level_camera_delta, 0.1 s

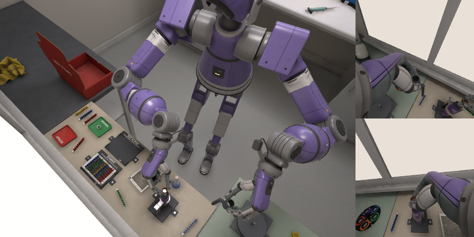R -17 731 204, 38 75 -54, -81 0 -59, 6, tips 15 32 124, 16 61 125, 7 44 68, -10 40 60. L 180 659 145, -65 75 -7, -10 0 99, 21, tips 15 -29 125, 21 -65 125, 4 -65 125, -12 -60 122. Base. Camera 1737, 3 83 55, 100 -4 0

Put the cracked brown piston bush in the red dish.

R500488500500500500494t501506498i501494498m500500497r500501498 L500500500500500500485t501491498i499506498m500501500r500500500
